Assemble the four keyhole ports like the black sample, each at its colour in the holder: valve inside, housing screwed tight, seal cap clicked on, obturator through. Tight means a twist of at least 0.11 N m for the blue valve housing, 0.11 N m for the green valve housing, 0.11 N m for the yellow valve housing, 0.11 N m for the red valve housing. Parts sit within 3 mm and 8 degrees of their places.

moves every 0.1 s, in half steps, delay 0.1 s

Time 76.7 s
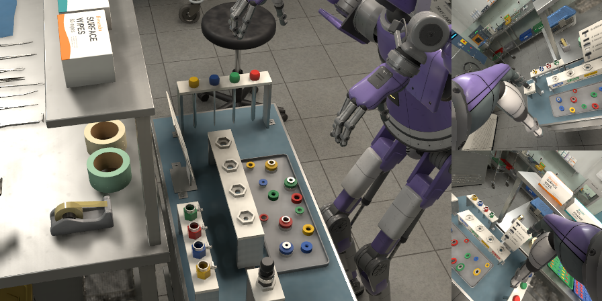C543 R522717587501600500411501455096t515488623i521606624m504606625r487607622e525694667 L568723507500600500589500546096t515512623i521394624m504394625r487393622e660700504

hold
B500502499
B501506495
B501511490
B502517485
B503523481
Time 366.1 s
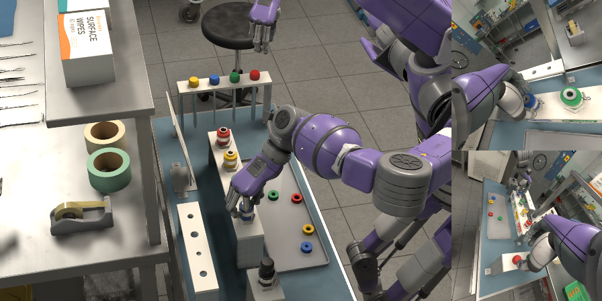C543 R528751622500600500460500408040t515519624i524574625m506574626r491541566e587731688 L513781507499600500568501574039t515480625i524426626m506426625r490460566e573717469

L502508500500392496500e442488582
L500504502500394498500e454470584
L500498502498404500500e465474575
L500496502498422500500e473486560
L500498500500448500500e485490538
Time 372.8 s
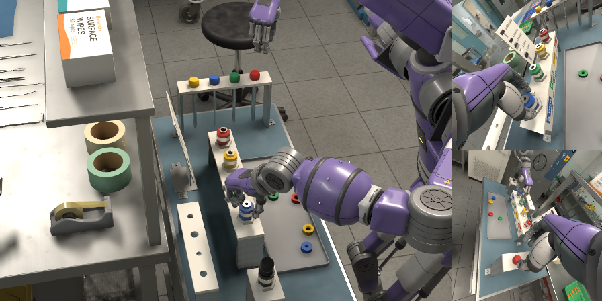C543 R528751622500600500460500408040t515519624i524574625m506574626r491541566e587731688 L513783507500600500572500431034t515478625i524429626m506428626r490460566e592729451

Lt500494500i500506500m500506500
Lt500499500i500506500m500506500
Li500501500m500503500
Lt501488497i499505498m500504498r500500499
Lt502477493i498508497m500507496r500500497
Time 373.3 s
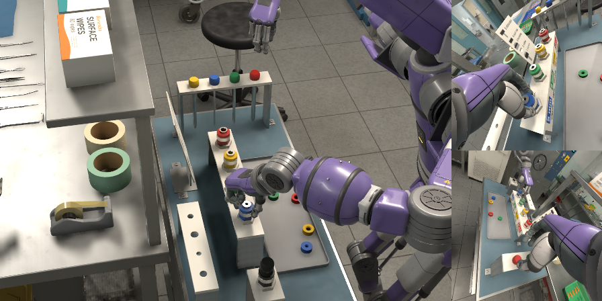C543 R528751622500600500460500408040t515519624i524574625m506574626r491541566e587731688 L513783508500600500572500431028t514476625i524434626m506433626r490460566e592729451

L500500500500504500500t503470490i498512496m499511495
L500500500500524500500t503473491i498513496m499512495r500500497e491500505
L500500500500546500500m499513495r500500497
L498500500500556500500
L498500500500556500500r500500497
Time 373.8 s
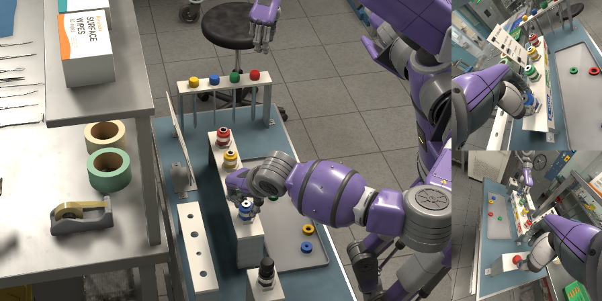C543 R528751622500600500460500408040t515519624i524574625m506574626r490541566e587732688 L513783507500600500550500414025t516473624i524434625m505434625r490460561e589731453

L500500500500552500500
L500500500500550500500t500474491m500511496r500499497
L498500502500548500500
L498500502500542500500e469500524
L500500502500526500500t499474491r500499498
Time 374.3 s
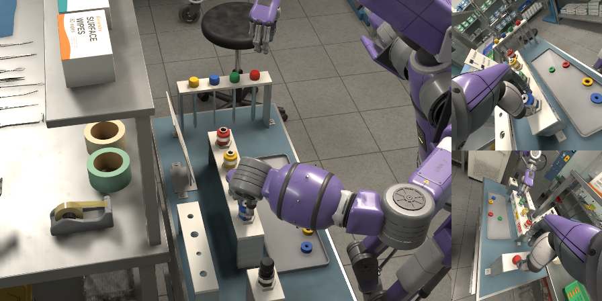C543 R528751622500600500460500408040t515519624i524574625m506574626r491541566e587732688 L513783507500600500509500400025t517473624i524434625m505434625r490459558e580734458

hold
hold
L498500502500500500500r500499499
hold
hold
L500500502500520500500
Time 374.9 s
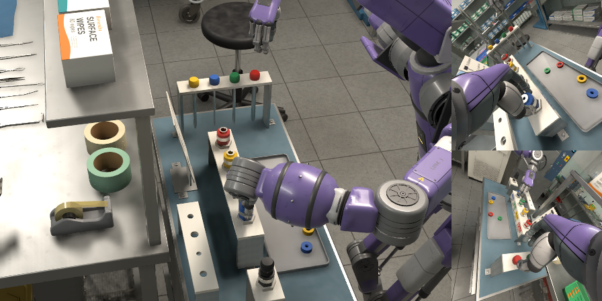C543 R528751622500600500460500408040t515519624i524574625m506574626r491541566e587732688 L513783507500600501504501400025t516473624i524434625m505434625r490457555e579734459

L500500502500538500500
L498500502500532500500t498474491
hold
hold
hold
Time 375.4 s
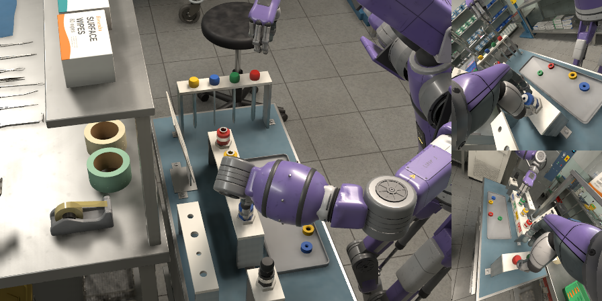C543 R528751622500600500460500408040t515519624i524574625m506574626r491541566e587732688 L513783507500600501485501401024t517473624i524434625m505434625r490457555e575735463

L498500502498516500500
L498500502500534500500t496474491m501511495
L498500502500542500500
L500500502500538500500e472494532
L502500502498524500500
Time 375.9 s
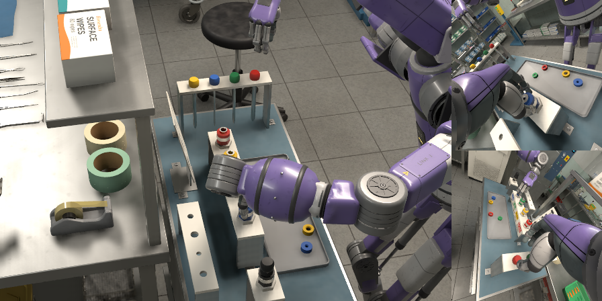C543 R528751622500600500460500408040t515519624i524574625m506574626r491541566e587732688 L513783507500600501463501407024t515473624i524434625m506434625r490457555e570735469

L502498502
hold
hold
L502500502500512500500
L502500502500524500500
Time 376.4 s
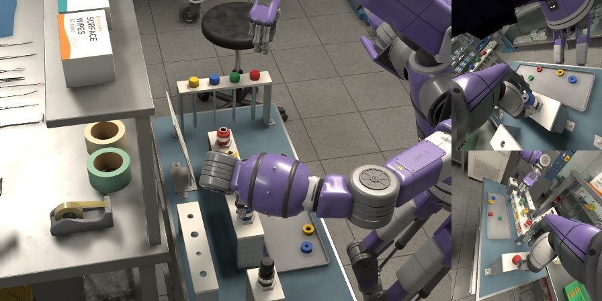C543 R528751622500600500460500408040t515519624i524574625m506574626r491541566e587732688 L513783507500600501456501410024t515473624i524434625m506435625r490457555e568735470

L502498502500530500500
L502498502498528500500
L502500500498518500500t496474491m500509497
hold
hold
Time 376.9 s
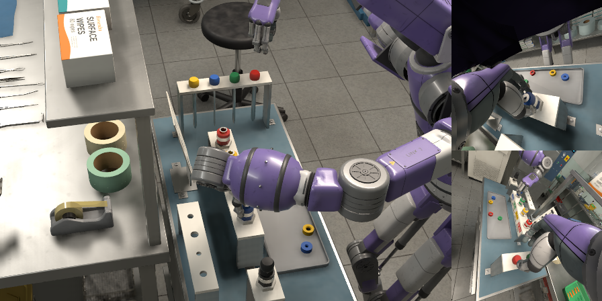C543 R528751622500600500460500408040t515519624i524574625m506574626r491541566e587732688 L513783507500600501440501420024t516473624i524434625m505435624r490457555e565735475

hold
Lt496487496i499507498m501504498
Lt500501500i500501500m500501500
Li500499500m500499500
L502500500t500501500i500498500m500498500
Lt499501500i500497500m500497500
Lt499502500i500497500m500497500
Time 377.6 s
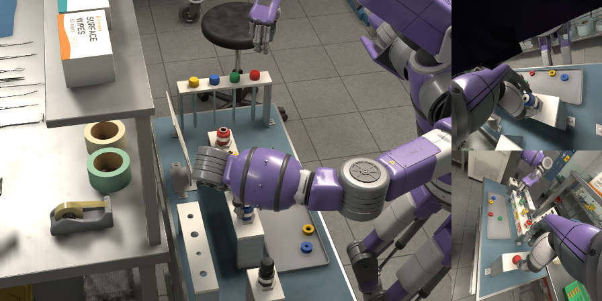C543 R528751622500600500460500408040t515519624i524574625m506574626r491541566e587732688 L513783507500600500439500420029t517476625i524432625m505433625r490457555e565735475

Lt499506500i500495500m500493500r500501504
Lt499505499m501494500r500503506
Lt499502500m501496500r500503507
Lt499500500r500501506
L500490500r500500505
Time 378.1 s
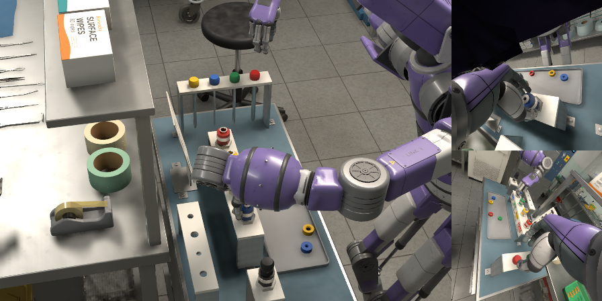C543 R528751622500600500460500408040t515519624i524574625m506574626r491541566e587732688 L513783507500600500439500421040t516481624i524427625m506426625r490460562e565735475

L500470500
L506454513500488500500
L514446533500466500500e526472469
L525462553500442500500e544476448
L535492572500420500500e558488434
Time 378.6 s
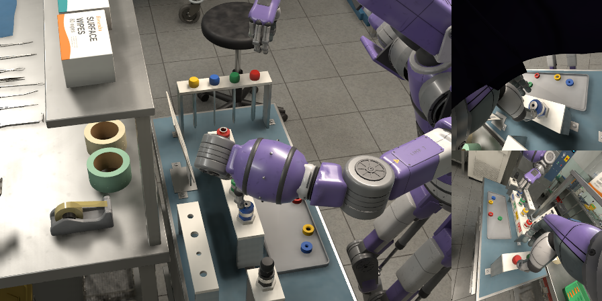C543 R528751622500600500460500408040t515519624i524574625m506574626r491541566e587731688 L515773512500600500453500412039t515481625i524426625m506426625r490460566e570729469

L541518584500408500500e565492436
L543528589500404500500
L539524584502412502500e541470471
L533526572504424501500e527458487
L530522561504434501500
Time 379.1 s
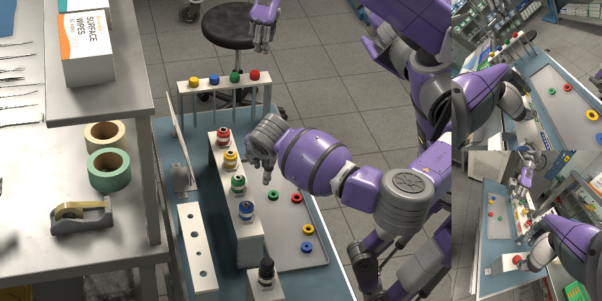C543 R528751622500600500460500408040t515519624i524574625m506574626r491541566e587731688 L525778533500600498531498405039t515481625i524426625m506426625r490460566e582723459

L527526555502440500500
L527536553500446500500
Re500500498 L525546551502448500500e467510526
L517558536502462500500e467554512
L507572521502476502500e471566510
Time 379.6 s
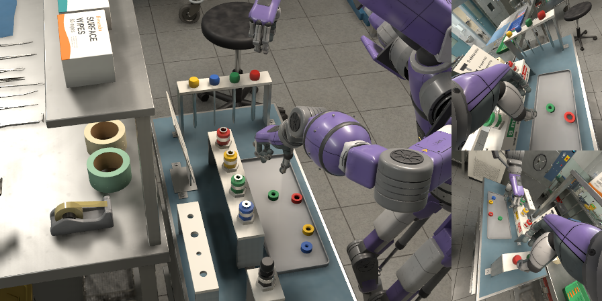C543 R528751622500600500460500408040t515519624i524574625m506574626r491541566e587731688 L532787548501600499573499431039t515481625i524426625m506426625r490460566e576722464

L503580510502488502500e479558509
L502580502
L500564500
L500542500
L500524500
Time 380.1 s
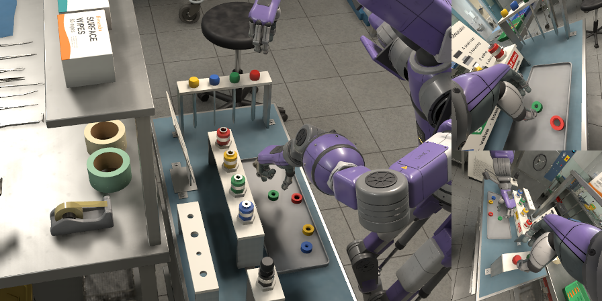C543 R528751622500600500460500408040t515519624i524574625m506574626r491541566e587732688 L532806549500600500578500437039t515481625i524426625m506426625r490460566e573735465

hold
hold
hold
L498512498t500497500i500501500
L498526498t500492499i500504500m500503500r500500499
L500534500t500497500i500502500m500501500r499500500
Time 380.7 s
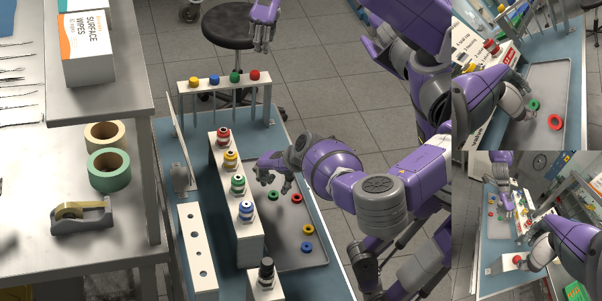C543 R528751622500600500460500408040t515519624i524574625m506574626r491541566e587732688 L532809549500600500578500437038t515479625i524427625m506426625r490460566e573737465

L500530500t500501500m500501500r500500501
L500518500t500503500i500499500r500500501
hold
L500500500
hold
Lt500497500i500503500m500502500
Lt500495500i500505500m500504500
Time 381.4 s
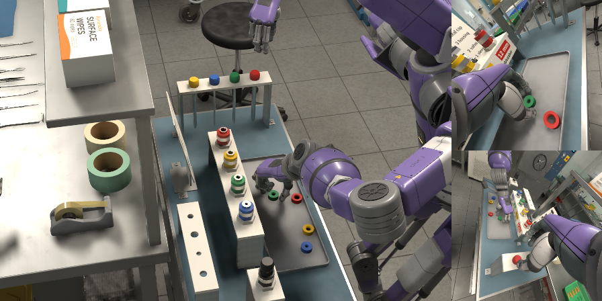C543 R528751622500600500460500408040t515519624i524574625m506574626r491541566e587732688 L532814549500600500578500437035t515478624i524429625m506428625r490460566e572741466

Li500505500m500504500
Lt500496500i500505500m500504500
Lt500496500i500505500m500504500
Li500505500m500504500
Lt500496500m500504500
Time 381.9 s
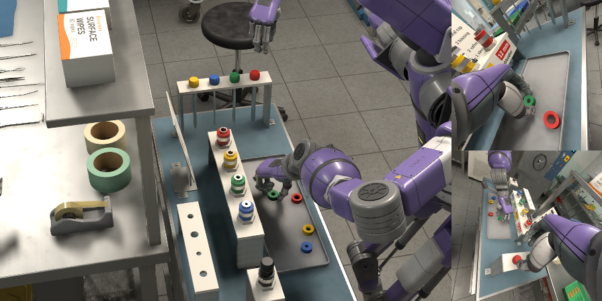C543 R528751622500600500460500408040t515519624i524574625m506574626r491541566e587732688 L532814549500600500578500437023t515473624i524436626m506434625r490460566e572741466

Lt500501500i500500499m500505500
Lt500496499i500503499m500501499r500500499
Lt501491498i499505499m500502499r500500497
L500498500t501492498i499504499m500500499
L500480500m500502499r500500497
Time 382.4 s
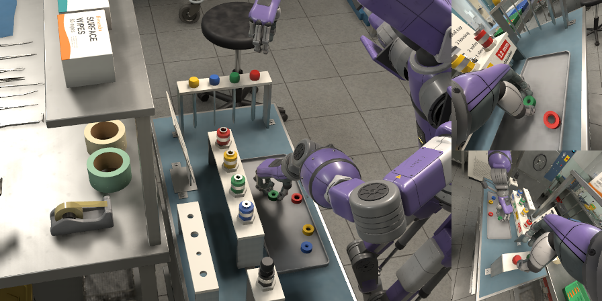C543 R528751622500600500460500408040t515519624i524574625m506574626r491541566e587732688 L532814549500600500578500437021t515472624i524437626m506435625r490460564e572740466

L498458500r500500497e500464500
L493434495
L489420489i500504499r500500497
L479412480r500499498
L471414473r500499498
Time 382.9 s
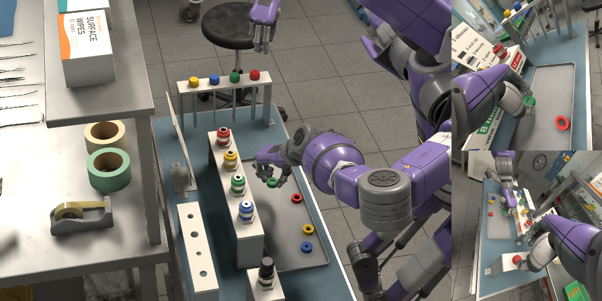C543 R528751622500600500460500408040t515519624i524574625m506574626r491541566e587732688 L530797547500600500578500437021t515472624i524437625m506435625r490460560e575728464

L459422465i499505499r500499498
L448426456t501493498m500503499r500499498e523454491
L443430449e519464494
L441436447498498500500t501492498r500499499
L443446449t501491498r500499499
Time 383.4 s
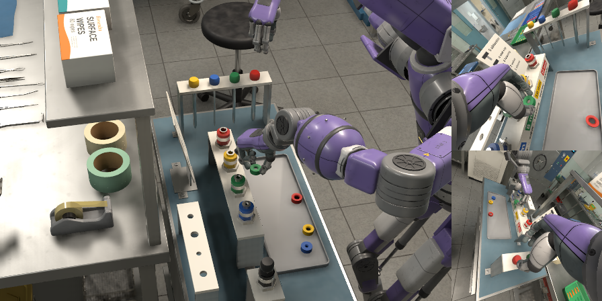C543 R528752622500600500460500408040t515519624i524574625m506574626r491541566e587732688 L516778535500600500578500438020t515472624i524437625m506435625r490458558e580718461

L450456456500500500500
L468488470r500499499
L484514486i499506498
L496518497
hold
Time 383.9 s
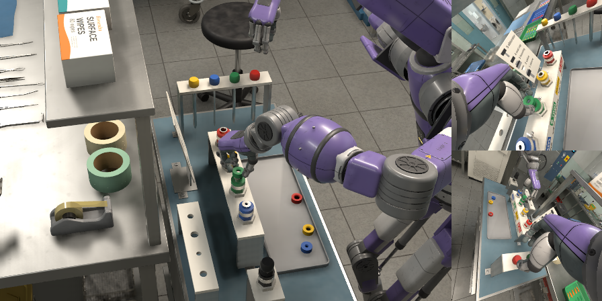C543 R528751622500600500460500408040t515519624i524574625m506574626r491541566e587732688 L509774528500600500578500438020t515471624i524438625m506435625r490457556e580719461

hold
hold
L500504500
L502508500
L502510500
L500508500
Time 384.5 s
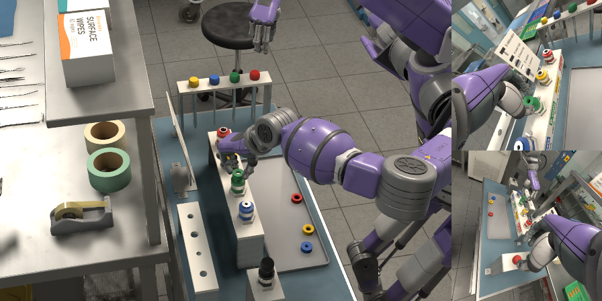C543 R528751622500600500460500408040t515519624i524574625m506574626r491541566e587732688 L509776528500600500578500438020t515471624i524438625m506435625r490457556e580720461

L500508502
L500508500
hold
L500502500
hold
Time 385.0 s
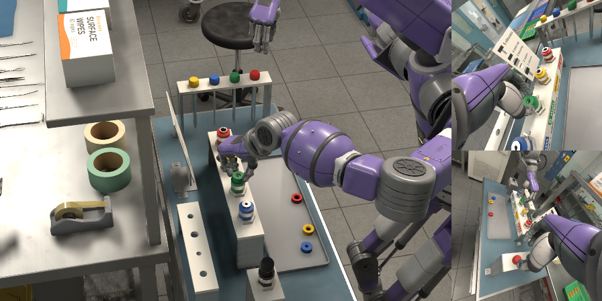C543 R528751622500600500460500408040t515519624i524574625m506574626r491541566e587732688 L509777528500600500578500438020t515471624i524438625m506435625r490457556e580720461

hold
Lt501494499i499504499
Lt500498500i500501500m500501500
Lt500501500i500499500m500499500
Lt500501500i500499500m500498500
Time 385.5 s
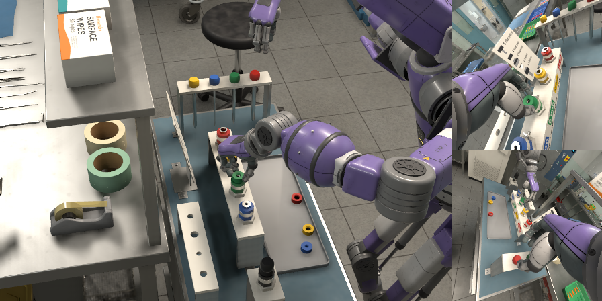C543 R528751622500600500460500408040t515519624i524574625m506574626r491541566e587732688 L509777528500600500578500438021t515472624i524437625m506435625r490457556e580720461

Lt500502500i500498500m500498500
Lt500502500i500497500m500497500
Lt500504500i500494500m500496500r500501501
Li500494500m500496500r500502505
Lr500503507
Lr500502507
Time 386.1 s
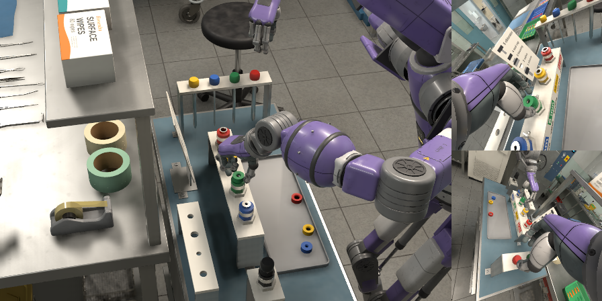C543 R528751622500600500460500408040t515519624i524574625m506574626r491541566e587732688 L509777528500600500578500438032t514477624i524430625m506430625r490458559e580720461

L500498500r500501505
L500488500
L502480498
L507482493t501500500r500500501
L513488488
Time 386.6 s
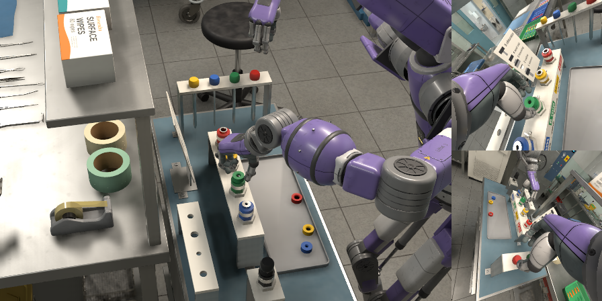C543 R528751622500600500460500408040t515519624i524574625m506574626r491541566e587732688 L509775528500600500578500438033t514477624i524429625m506429625r490460565e581720460

L518494486e520494485
L520498483e520496485
L515504488e517498488
L507510493
L502514500
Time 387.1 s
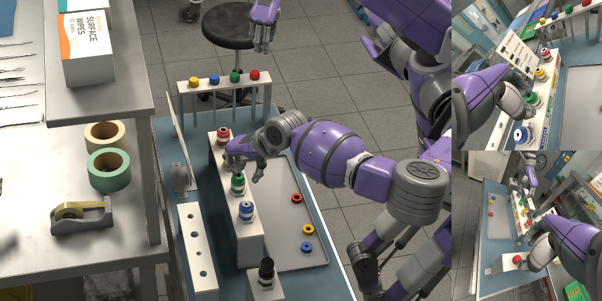C543 R528751622500600500460500408040t515519624i524574625m506574626r491541566e587731688 L514774525500600500578500438033t515477624i524429625m506429625r490460566e585719457

L502524500
L502528500
L502536498i500498500
L502540498i500497501m500498501
L503546496m500497502
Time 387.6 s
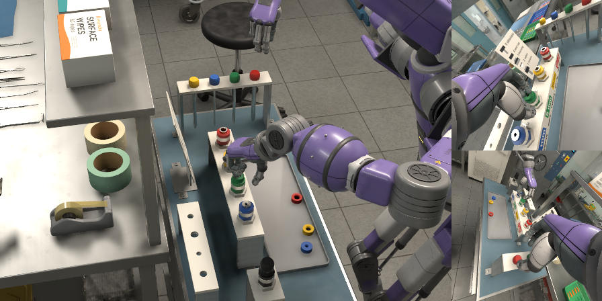C543 R529751622500600500460500408040t515519624i524574625m506574626r491541566e587731688 L513776525497600502578503438031t515477624i524432624m506431624r490460566e585721457

Li500495502m500495503
Li500494503m501494503
Li500493503
Li500492503m501493504
L503542494t500501500i500490503m501491504
L503526494i501489503m501491504
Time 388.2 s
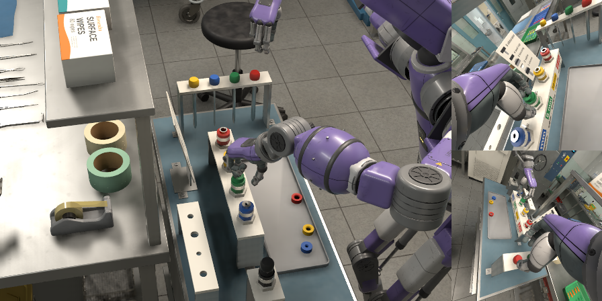C543 R529751622500600500460500408040t515519624i524574625m506574626r491541566e587731688 L513776525496600503578505438031t515477624i523432624m506431624r490460566e586721456

L503506494i501489503m501491504
L503478496i501490502m501492503
L507456495i501492501e504474503
L531478486498504498500i500502499m500501499e526488485
L555524475500508500500i500506499m499505498e544512468
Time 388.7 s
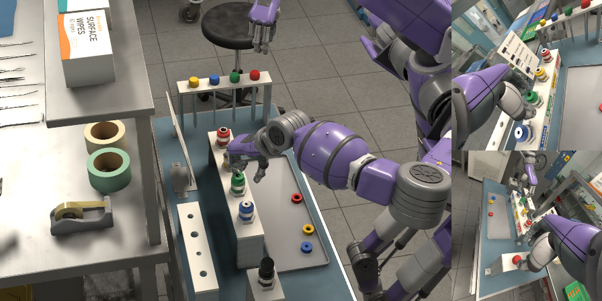C543 R528751622500600500460500408040t515519624i524574625m506574626r491541566e587731688 L515770524499600500578501437042t515478624i524421627m507422628r490460566e588718455

L569562467500510498500
L566566466500510498500i500504499m499503499
L568572465500510498500
L567570468500510500500
L567570468500510500500
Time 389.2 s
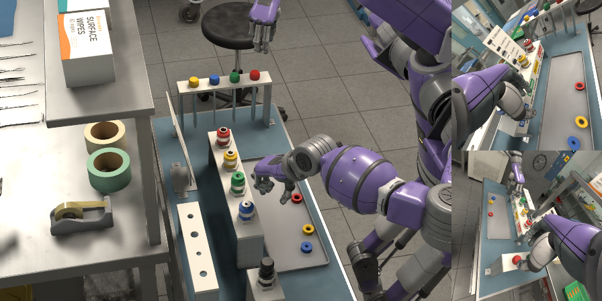C543 R528751622500600500460500408040t515519624i524574625m506574626r491541566e587731688 L533786515500600500572500431036t515478624i524428625m506427626r490460566e604728446

L567570468500508500500
L563570470500508500500
L553566475500508498500
L532554484
L515542492500502500500e506506499
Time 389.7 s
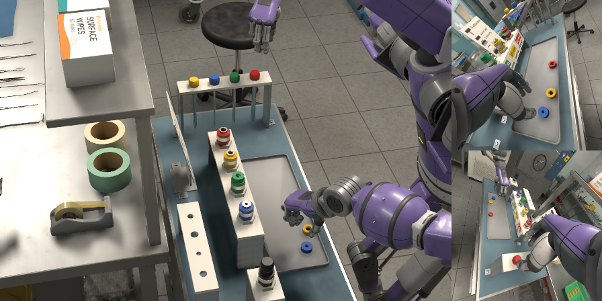C543 R528751622500600500460500408040t515519624i524574625m506574626r491541566e587731688 L548803508500600500567500426036t515478624i524428625m506427625r490460566e618737442

L504524498
L500506500
hold
hold
L500514500
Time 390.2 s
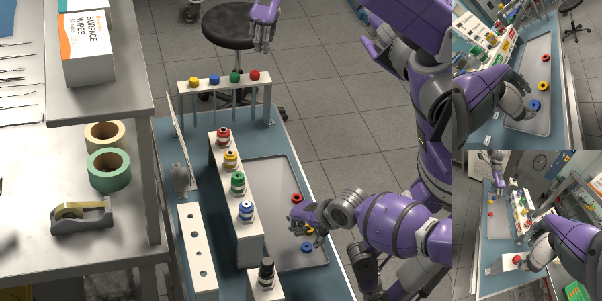C543 R528751622500600500460500408040t515519624i524574625m506574626r491541566e587732688 L549808507500600500566500425036t515478624i524428625m506427625r490460566e617736442

L500530500
L500534500
L500530500
L500520500
hold
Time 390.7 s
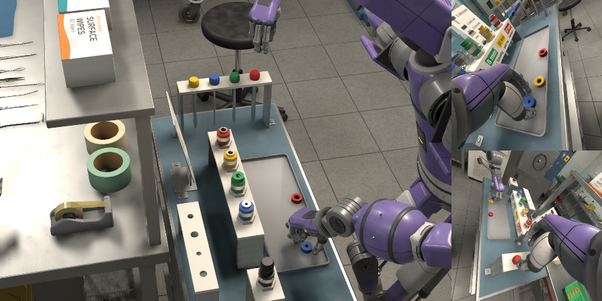C543 R528751622500600500460500408040t515519624i524574625m506574626r491541566e587732688 L549815507500600500566500425036t515478624i524428625m506427625r490460566e615738442

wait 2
Lt500496500i500504500m500505500
hold
Lt500496500i500504500m500505500
Lt500496500i500504500m500505500
Lt500496500i500504500m500505500
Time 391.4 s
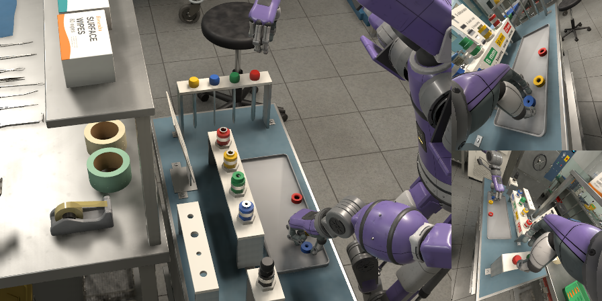C543 R528751622500600500460500408040t515519624i524574625m506574626r490541566e587732688 L549815507500600500566500425027t515475624i524432625m506432625r490460566e615738442

Lt500496500i500504500m500505500
Lt500501500i500504500
Li500505500m500500499
hold
Li500505500
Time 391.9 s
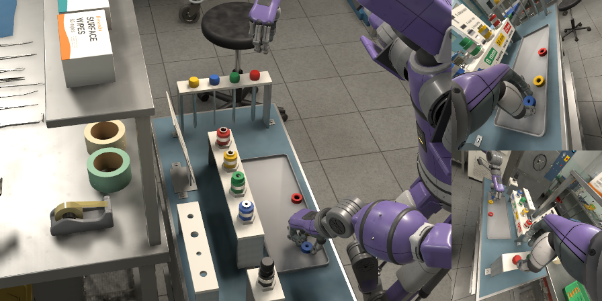C543 R528751622500600500460500408040t515519624i524574625m506574626r491541566e587732688 L549815507500600500566500425022t515475625i524438625m506436625r490460566e615738442

Lt500494499i499501499m500503499
Lt500493498r500500497
L500490500t501493499
L500472500t501495499r500500497
L500450500t501495499i500503499m500503499r500500497
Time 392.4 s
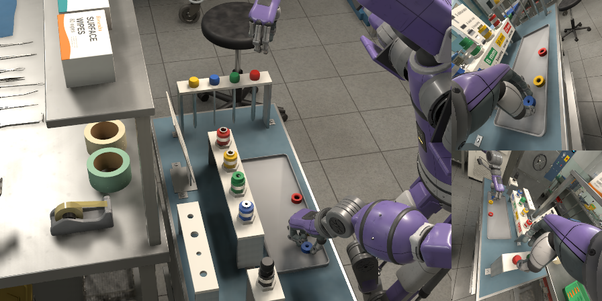C543 R528751622500600500460500408040t515519624i524574625m506574626r491541566e587732688 L549813507500600500566500425021t515473624i524438625m506437625r490460564e616738442

L498430500t500494499
L490418499r500499497
L480416500
L468420500r500499498e480466504
L454426502e463464511
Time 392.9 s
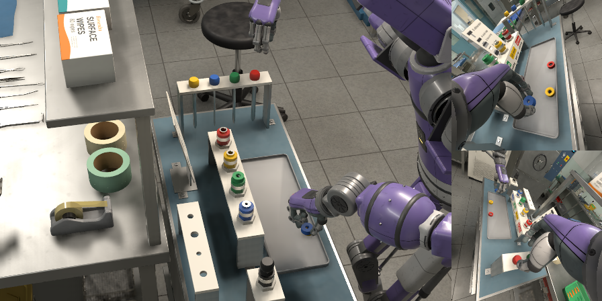C543 R528751622500600500460500408040t515519624i524574625m506574626r491541566e587732688 L547794507499600500566500425020t515473624i524438625m506437625r490459560e617732442

L438432502
L424444501
L415450500
L411452501t501493498i499504499m500504499r500499499
L415460500500500500500t501492498m500505499r500499498e433476530
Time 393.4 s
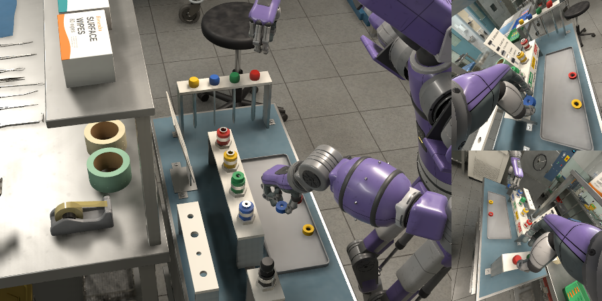C543 R528751622500600500460500408040t515519624i524574625m506574626r491541566e587731688 L528777507500600500566500425020t515473624i524438625m506437625r490459559e601725447

L422472502e439480532
L442490501r500499498
L470510500
L492520499t501493498m500504498
L500512498t500495499i499503499r500500501
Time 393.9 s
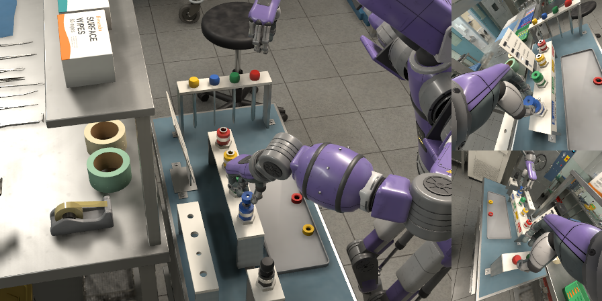C543 R528751622500600500460500408040t515519624i524574625m506574626r491541566e587732688 L513774508501600500566500425020t515473624i524438625m506437625r490457556e591723452

Lr500501501
Lt500494499m500503499r500501502
Li500502500
L500502500
L500504500
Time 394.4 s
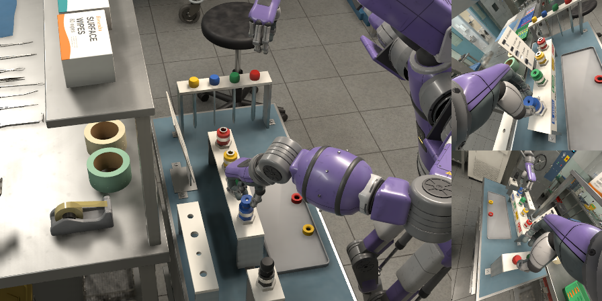C543 R528751622500600500460500408040t515519624i524574625m506574626r491541566e587732688 L513775507500600500566500425020t515473624i524438625m506438625r490458558e592724452

L500508500
L500510500
L500510500
L500508500
L500506500
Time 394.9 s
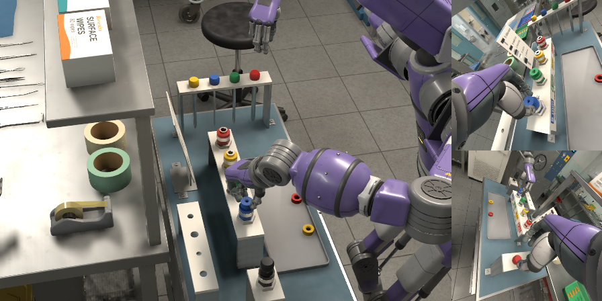C543 R528751622500600500460500408040t515519624i524574625m506574626r491541566e587732688 L513777508500600500566500425020t515473624i524438625m506438625r490458558e591725452

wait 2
Lt500496499m500502499
Lt500499500i500501500m500501500
Lt500501500i500499500m500499500
Lt500501500i500498500m500499500
Lt500502500i500498500m500498500
Lt500503500i500497500m500497500
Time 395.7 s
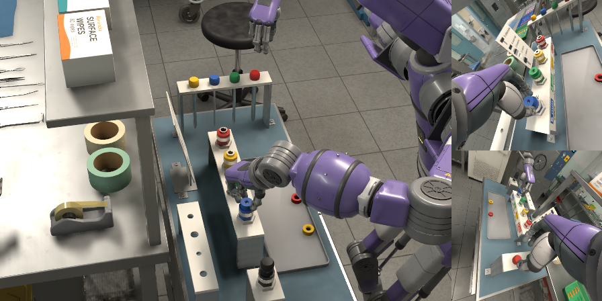C543 R528751622500600500460500408040t515519624i524574625m506574626r491541566e587732688 L513778508500600500566500425023t515475624i524437625m506436625r490458558e591725452

Lt500505500i500493500m500493500r500500501
Lt500503500i500493500r500501504
Lt500501500r500501505
Lr500501505
L500498500r500501504
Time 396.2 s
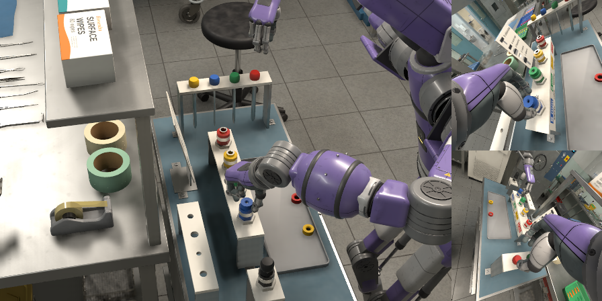C543 R528751622500600500460500408040t515519624i524574625m506574626r491541566e587732688 L513778508500600500566500425034t515478624i524429626m506429625r490459562e591725452

L500488500
L500478498
L505478493r500500501
L512486486
L518494482
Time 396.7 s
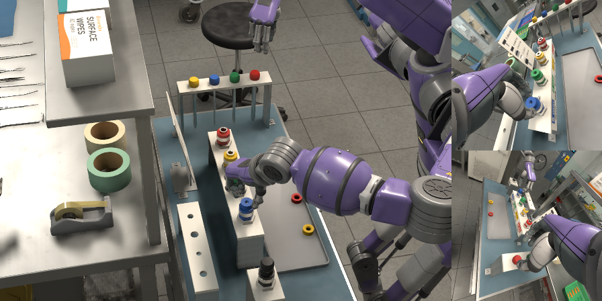C543 R528751622500600500460500408040t515519624i524574625m506574626r491541566e587732688 L514774507500600500566500425034t515478624i524429626m506429625r490460566e593724451

L518500480
L512506486
L507510493
L504516498
L500522498e500500500
